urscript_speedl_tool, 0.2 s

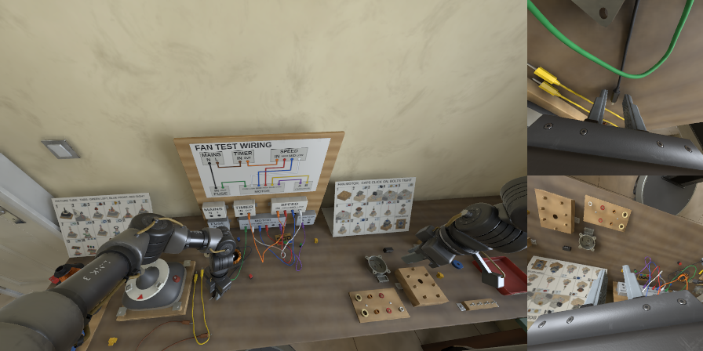R 426 512 224, -12 98 16, -84 -1 -55, 28. L -201 846 218, -23 94 -26, 76 0 -65, 28. Base. Camera 864, 0 67 75, 100 0 0

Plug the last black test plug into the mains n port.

speedl(in_tool([0.000, 0.000, 0.000, 0.00, 0.00, 0.00]), a=5) # right
rq_move(189) # right
speedl(in_tool([0.004, 0.002, 0.011, 0.00, 0.00, 0.00]), a=5) # left
rq_move(189) # left
set_base([0.000, 0.000, 0.00])
